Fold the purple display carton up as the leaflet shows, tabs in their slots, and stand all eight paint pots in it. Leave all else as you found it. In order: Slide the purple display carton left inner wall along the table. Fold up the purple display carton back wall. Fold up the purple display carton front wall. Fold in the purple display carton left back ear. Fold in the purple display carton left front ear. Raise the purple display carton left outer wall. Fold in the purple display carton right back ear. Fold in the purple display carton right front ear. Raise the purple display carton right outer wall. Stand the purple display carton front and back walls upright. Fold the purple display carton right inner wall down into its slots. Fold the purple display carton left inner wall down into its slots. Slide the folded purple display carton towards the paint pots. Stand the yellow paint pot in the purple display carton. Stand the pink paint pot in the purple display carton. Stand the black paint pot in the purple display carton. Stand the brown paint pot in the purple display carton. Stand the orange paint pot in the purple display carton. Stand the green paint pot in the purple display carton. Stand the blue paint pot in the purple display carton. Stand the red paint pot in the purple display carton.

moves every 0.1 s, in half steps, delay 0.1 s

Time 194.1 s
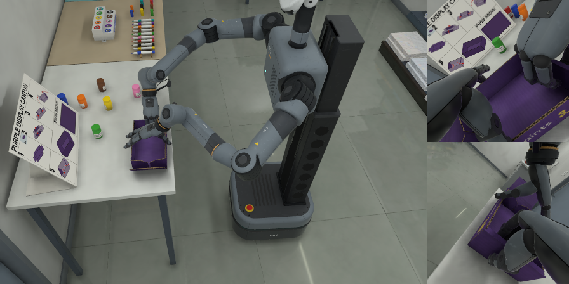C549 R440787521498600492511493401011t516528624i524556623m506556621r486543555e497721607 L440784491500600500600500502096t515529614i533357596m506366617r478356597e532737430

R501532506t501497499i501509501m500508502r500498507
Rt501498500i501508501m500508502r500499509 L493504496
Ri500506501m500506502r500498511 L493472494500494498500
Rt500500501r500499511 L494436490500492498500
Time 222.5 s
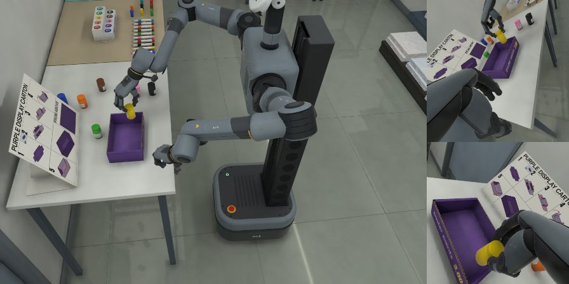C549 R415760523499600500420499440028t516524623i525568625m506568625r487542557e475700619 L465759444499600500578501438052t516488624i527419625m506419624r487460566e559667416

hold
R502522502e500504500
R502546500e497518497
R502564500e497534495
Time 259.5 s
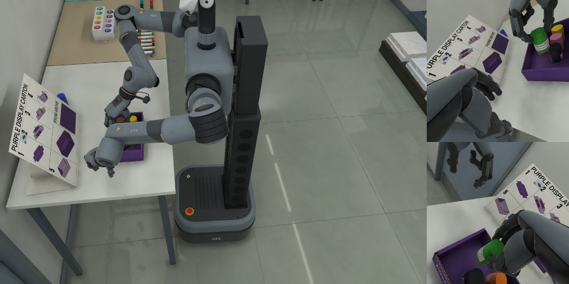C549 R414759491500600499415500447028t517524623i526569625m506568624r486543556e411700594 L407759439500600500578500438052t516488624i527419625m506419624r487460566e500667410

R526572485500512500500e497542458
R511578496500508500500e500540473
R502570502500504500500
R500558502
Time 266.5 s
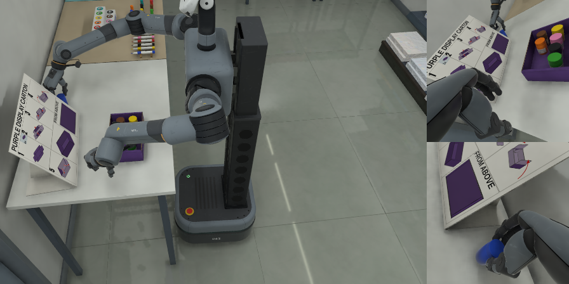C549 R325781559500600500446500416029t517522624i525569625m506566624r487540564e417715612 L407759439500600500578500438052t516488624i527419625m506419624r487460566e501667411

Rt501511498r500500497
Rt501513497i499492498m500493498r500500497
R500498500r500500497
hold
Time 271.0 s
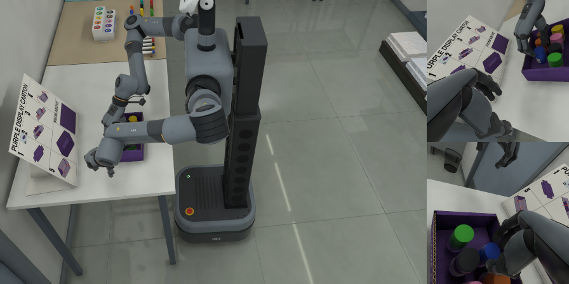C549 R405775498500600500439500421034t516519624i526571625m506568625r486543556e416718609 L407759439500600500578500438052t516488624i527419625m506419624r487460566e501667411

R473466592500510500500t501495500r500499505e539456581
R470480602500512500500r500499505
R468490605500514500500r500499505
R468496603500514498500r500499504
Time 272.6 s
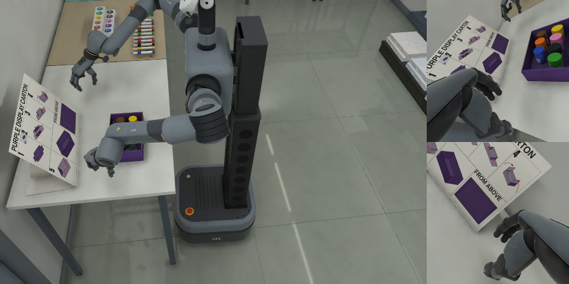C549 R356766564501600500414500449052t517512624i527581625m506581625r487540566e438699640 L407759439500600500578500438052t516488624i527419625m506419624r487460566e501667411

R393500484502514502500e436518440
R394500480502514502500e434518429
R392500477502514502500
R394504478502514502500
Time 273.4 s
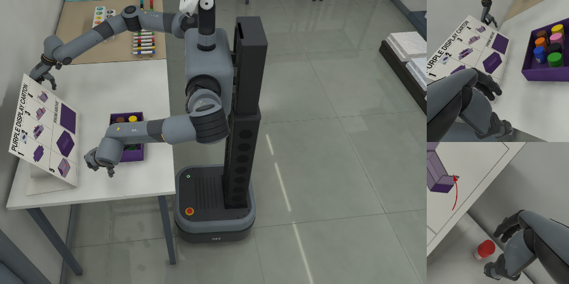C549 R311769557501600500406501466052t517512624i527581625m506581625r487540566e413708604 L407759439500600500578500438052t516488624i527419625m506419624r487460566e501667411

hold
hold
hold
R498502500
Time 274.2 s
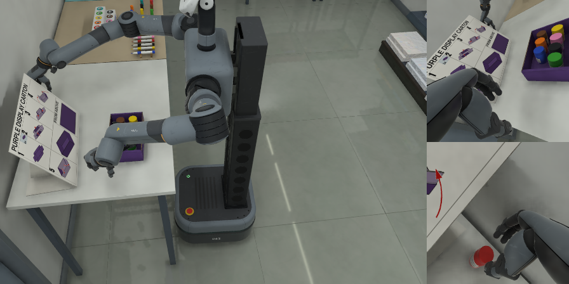C549 R308772555500600500406500467045t517516624i526577625m506577625r487540566e412711599 L407759439500600500578500437052t516488624i527419625m506419624r487460566e501667411

R498540500t500504500i499493500m500495500
R500526500t500504500i499494500m500495500
R500508500t500504500i499493500m500495500
Rt500505500i499493500m500495500
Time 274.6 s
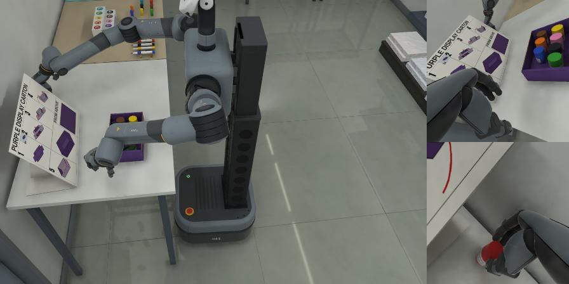C549 R307780555500600500406500467034t517520624i526570625m506572625r487540566e412715597 L407759439500600500578500438052t516488624i527419625m506419624r487460566e501667411

R500502500t500500499i500498499m500495500
R500506500m500495500
Rt500505499i500495498m500499499
Rt501512499i499492499m500498499r500500499
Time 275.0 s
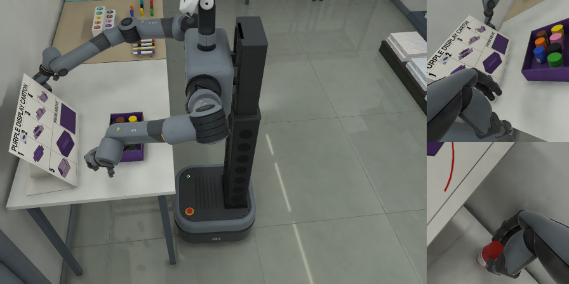C549 R307780555500600500406500467031t517520623i525567625m506567625r487540566e412715596 L407759439500600500578500438052t516488624i527419625m506419624r487460566e501667411

Rt501516498i499491499m500496498r500500497
Rt501516497i499491498
Rt502517497i499490498m500494498r500500497
R500498502t502518496i499488497m500493497r500500497
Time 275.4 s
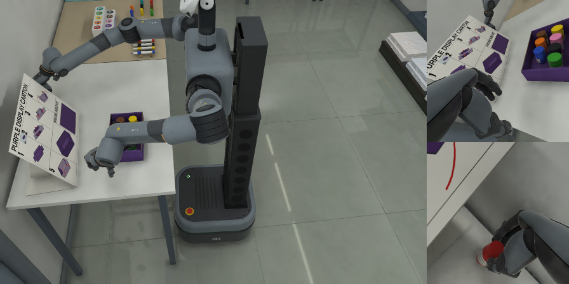C549 R308780555500600500406500467028t516522624i525567625m506567624r487540564e412715596 L407759439500600500578500438052t516488624i527419625m506419624r487460566e501667411

R500488500t503519496
R506466501r500500497e503474521
R516430500e509454543
R536410504r500501497
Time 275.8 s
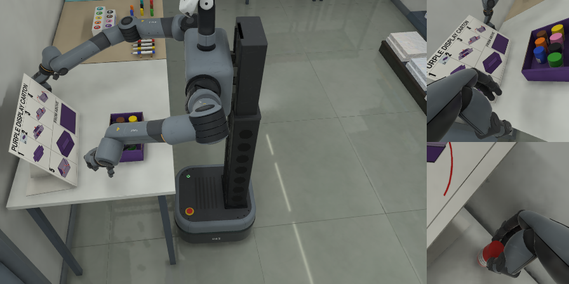C549 R308778555500600500406500467028t516522624i525566625m506566624r487540561e412713598 L407759439500600500578500438052t516488624i527419625m506419624r487460566e501667411

R562418506498498500500
R583438507498496500500
R597458508500494498500r500501498
R603474509500494498500e550468577
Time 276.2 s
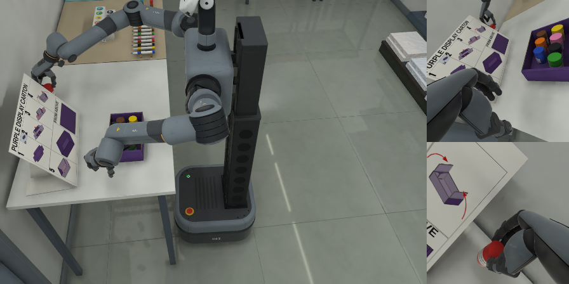C549 R320761556499600500406499466028t516522624i525566625m506566624r487541558e418704615 L407759439500600500578500437052t516488624i527419625m506419624r487460566e501667411

R605486508
R605492506500496498500
R606496504500494498500
R607500500498494498500
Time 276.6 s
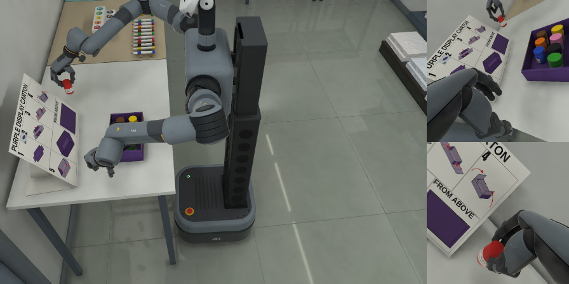C549 R342757558499600500407499463028t516522624i525566625m506566624r486542556e429698631 L407759439500600500578500437052t516488624i527419625m506419624r487460566e501667411

R606500494498496498500
R604500483500496498500e542484530
R601500472500494498500e532488522
R596500458500494498500e518494512
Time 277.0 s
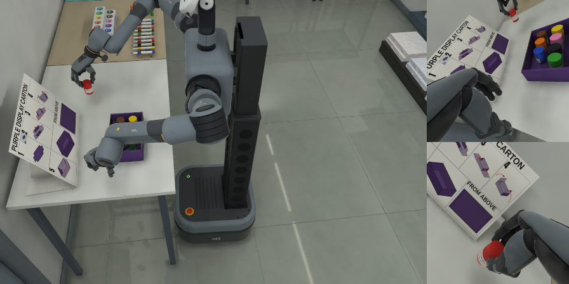C549 R365757557499600500408499460028t516522624i525566625m506566624r486542556e440696640 L407759439500600500578500437052t516488624i527419625m506419624r487460566e501667411

R591500445500496498500e498502498
R579500432500496498500e478510487
R569500422500494498500e461518475
R559500411500494500500e444522458
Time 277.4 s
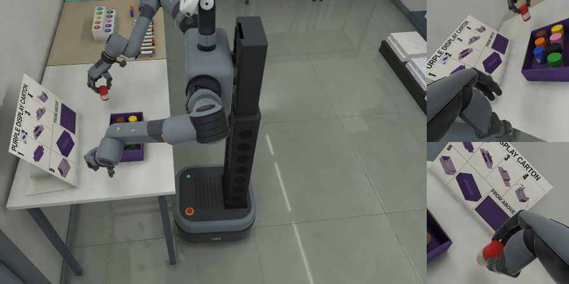C549 R384757546500600500410500457028t516522624i525566625m506566624r486542556e440696640 L407759439500600500578500438052t516488624i527419625m506419624r487460566e501667411

R549500404500494500500e433522444
R539500400
R533500399500496498500
R530500398500494498500
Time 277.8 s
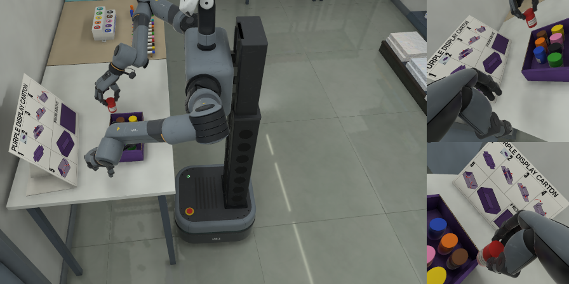C549 R395757526500600500411500454028t516522624i525566625m506566624r486542556e427701629 L407759439500600500578500438052t516488624i527419625m506419624r487460566e501667411

R528498396
R530498398498496502500e453510403
R529498400498494502500e462506399
R526512405e471510403
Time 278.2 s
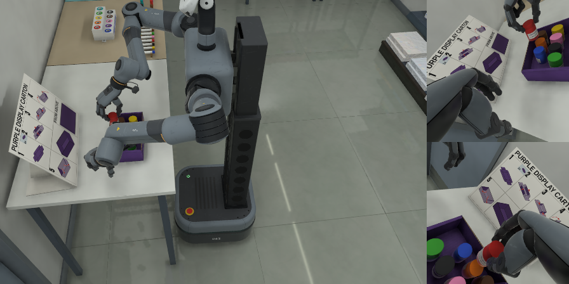C549 R402757504500600500413500451028t516522624i525566625m506566624r486542556e414705608 L407759439500600500578500438052t516488624i527419625m506419624r487460566e501667411

R523534419500496500500
R515560442500496500500
R506578473498496500500
R503584497
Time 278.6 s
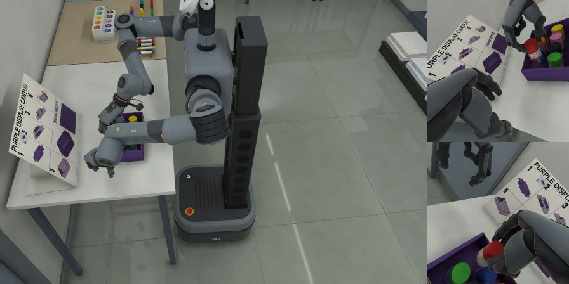C549 R406764487500600501415501448028t516522624i525566625m506566624r486542556e410709589 L407759439500600500578500438052t516488624i527419625m506419624r487460566e501667411

R501572506498498502500e506534501
R499550504
R500524500
R500508500
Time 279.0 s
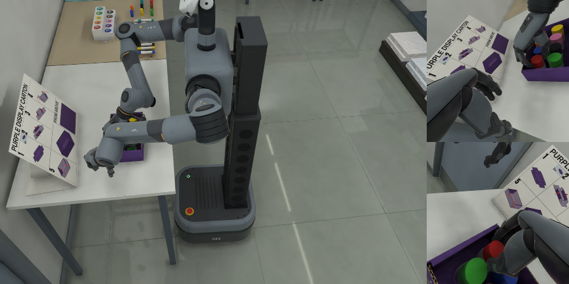C549 R407779486500600500415500447028t516522624i525566625m506566624r486542556e411717588 L407759439500600500578500437052t516488624i527419625m506419624r487460566e501667411

R500504502
hold
Rt502511498i499493498m500497499
Rt500501500i500499500m500499500
R500502502t500499500i500501500m500501500
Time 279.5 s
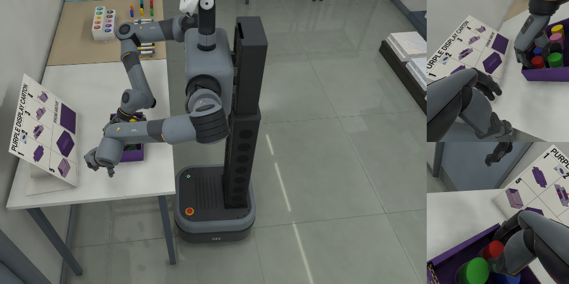C549 R407780486500600499415499447028t516522624i525566625m506566624r486542556e411717588 L407759439500600500578500437052t516488624i527419625m506419624r487460566e501667411

R500500502t500499500i500502500m500502500
R498490502t500499500i500502500m500503500
R498468502t500498500i500503500m500503500
R496442509t501493499i501510499m500510500r500499503
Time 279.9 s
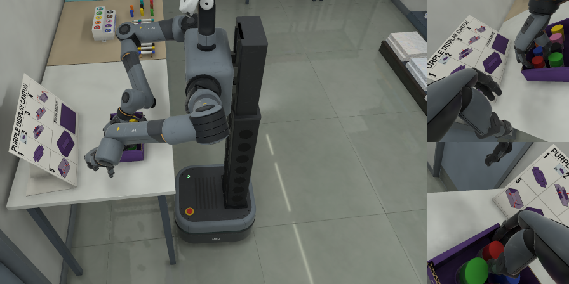C549 R407779486500600499415500447032t516519624i525568625m506567624r486542556e411717589 L407759439500600500578500438052t516488624i527419625m506419624r487460566e501667411

R492420527500498500500t501491499i501513499m500512500r500498506
R484418552500494500500t501494500r500498508e505448559
R476436579502490500500t500498500i500505500e517446588
R470458594500488498500i500501500r500500504
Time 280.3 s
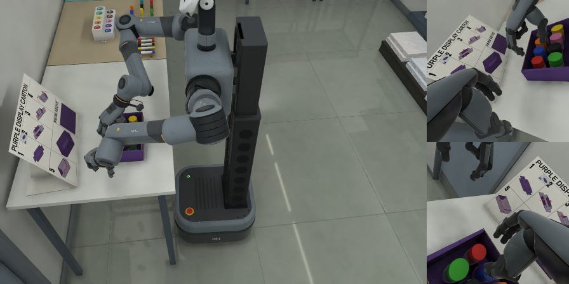C549 R405764492500600499416499445051t517512623i527580625m506579624r487540562e411709596 L407759439500600500578500438052t516488624i527419625m506419624r487460566e501667411

R466476603500488498500t500501500r500500503
R466488605500488498500
R468494605500486500500
R468498605500486500500e575466593
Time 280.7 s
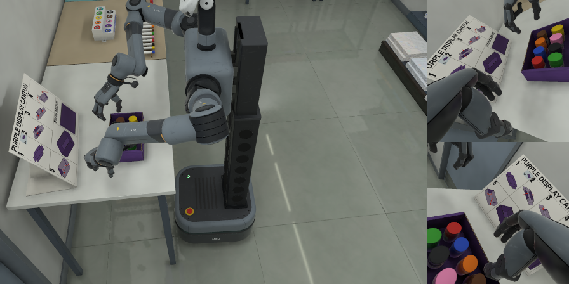C549 R398758513500600499422500438052t517512623i527581625m506581624r487540566e421702620 L407759439500600500578500437052t516488624i527419625m506419624r487460566e501667411

R466500605502488500500
R466500605502488498500
R465500607500488498500
R472500588500490500500
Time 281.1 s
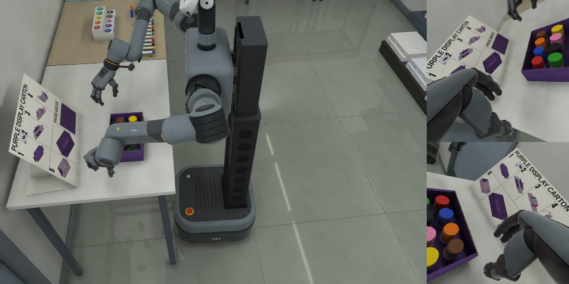C549 R390757536500600500429500430052t517512623i527581625m506581624r487540567e437695638 L407759439500600500578500437052t516488624i527419625m506419624r487460566e501667411

R485500546
R496500509500498500500
hold
hold
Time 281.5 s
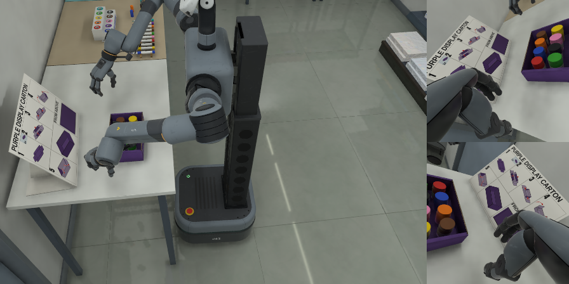C549 R386757547500600499432499427052t517512623i527581625m506581624r487540567e445692643 L407759439500600500578500437052t516488624i527419625m506419624r487460566e501667411

hold
hold
hold
hold
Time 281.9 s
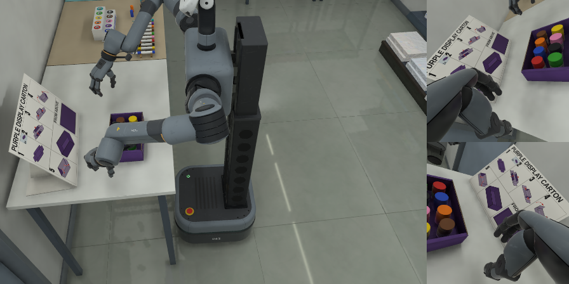C549 R386757547500600500432500427052t517512623i527581625m506581624r487540567e445692643 L407759439500600500578500438052t516488624i527419625m506419624r487460566e501667411

hold
hold
hold
hold
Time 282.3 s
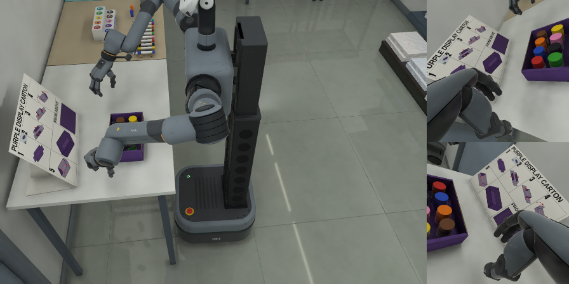C549 R386757547500600500432500427052t517512623i527581625m506581624r487540567e445692643 L407759439500600500578500438052t516488624i527419625m506419624r487460566e501667411

hold
hold
hold
hold
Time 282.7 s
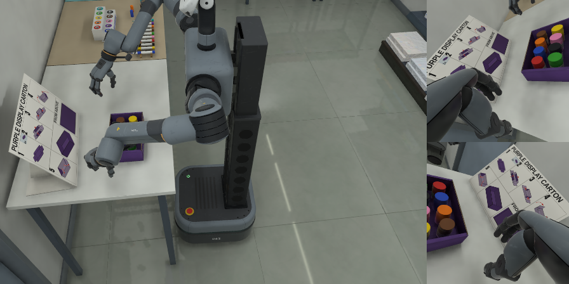C549 R386757547500600500432500427052t517512623i527581625m506581624r487540567e445692643 L407759439500600500578500438052t516488624i527419625m506419624r487460566e501667411

done
